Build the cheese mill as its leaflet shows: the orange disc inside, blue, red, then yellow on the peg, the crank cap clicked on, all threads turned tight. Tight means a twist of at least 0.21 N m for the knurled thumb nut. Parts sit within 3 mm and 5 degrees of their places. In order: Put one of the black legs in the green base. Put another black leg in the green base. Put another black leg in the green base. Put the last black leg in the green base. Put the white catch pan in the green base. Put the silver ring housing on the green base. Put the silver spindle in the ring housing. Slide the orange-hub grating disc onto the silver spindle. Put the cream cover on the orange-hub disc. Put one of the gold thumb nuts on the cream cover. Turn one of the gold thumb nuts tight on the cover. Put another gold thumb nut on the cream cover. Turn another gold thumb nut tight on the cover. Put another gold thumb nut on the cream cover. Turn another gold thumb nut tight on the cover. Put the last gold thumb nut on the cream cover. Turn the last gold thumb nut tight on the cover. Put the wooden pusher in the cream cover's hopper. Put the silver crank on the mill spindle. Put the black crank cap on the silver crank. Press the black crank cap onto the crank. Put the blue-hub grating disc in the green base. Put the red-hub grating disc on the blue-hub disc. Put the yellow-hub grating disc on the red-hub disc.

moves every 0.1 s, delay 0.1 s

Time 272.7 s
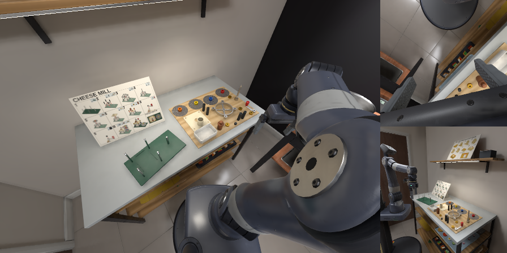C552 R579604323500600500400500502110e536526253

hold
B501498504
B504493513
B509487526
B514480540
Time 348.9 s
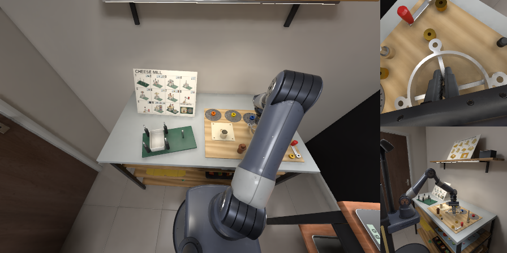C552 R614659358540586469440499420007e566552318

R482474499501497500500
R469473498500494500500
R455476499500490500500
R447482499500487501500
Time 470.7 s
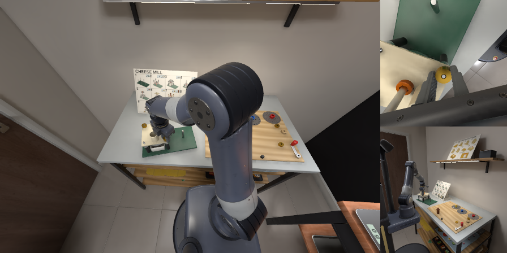C552 R468645340500600500571500429027e514535289

R501499499500555500500
R501499500500556500500
R501499500500554500500
R501499500500554500500
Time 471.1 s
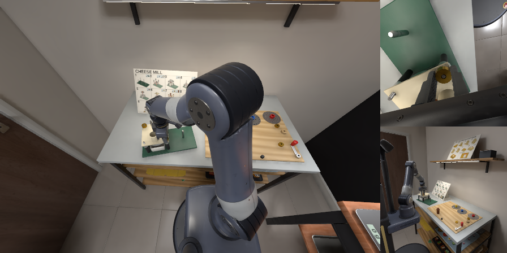C552 R468645340500600500495500400027e514535289

R501499500500555500500
R501499500500555500500
R501499500500554500500
R501499500500554500500
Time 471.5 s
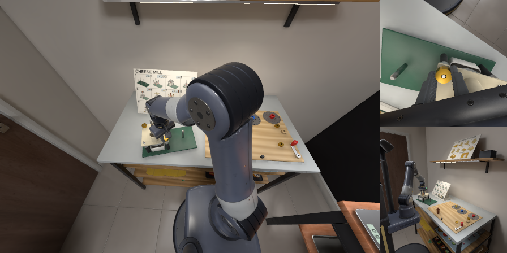C552 R468645340500600500417500445027e514535289

R501499500500544500500
R501499500500535500500
R501499500500531500500
R501499500500530500500
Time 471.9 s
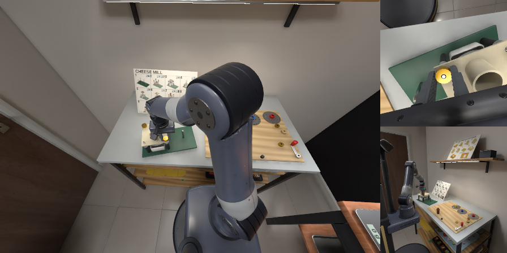C552 R468645340500600500400500500027e514535289

R501499500500530500500
R501499500500530500500
R501499500500530500500
R501499500500528500500
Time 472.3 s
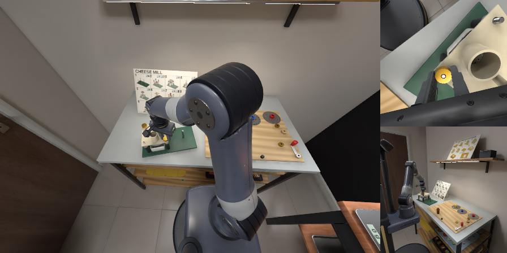C552 R468645340500600500408500538028e514535289

R501499499500521500500
R501499499500514500500
R501499499500510500500
R501499500500510500500
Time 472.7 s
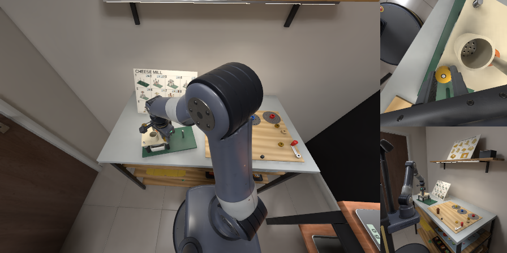C552 R468645340500600500423500563026e514535289

R501499500500510500500
R501499500500511501500
R501499499500519501500
R501499500500500500500
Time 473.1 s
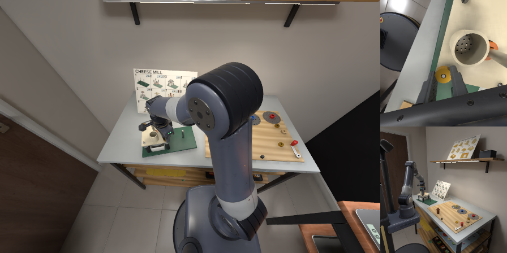C552 R468645340500600500438500578025e514535289

hold
hold
hold
hold
R501499500500499500519
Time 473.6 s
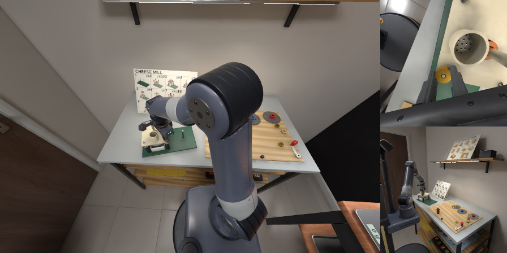C552 R468645340500600499432500573025e514535290

hold
hold
hold
hold
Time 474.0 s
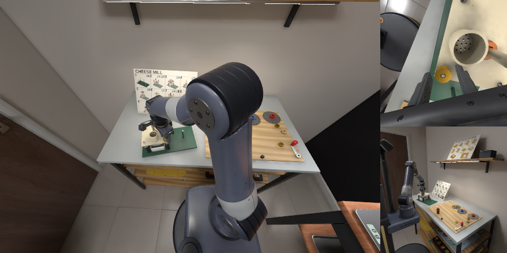C552 R468645340500600499432500573044e514535290

R502494499
R503484499
R511479499500498500500
R524480500500494500500
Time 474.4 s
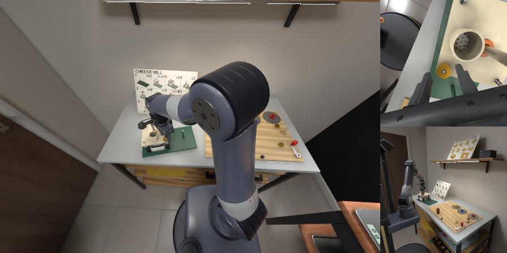C552 R469640340500600500431500572044e515534288

R540487501500489500500
R552496502500484500500
R559503502500479500500
R561505502500476500500
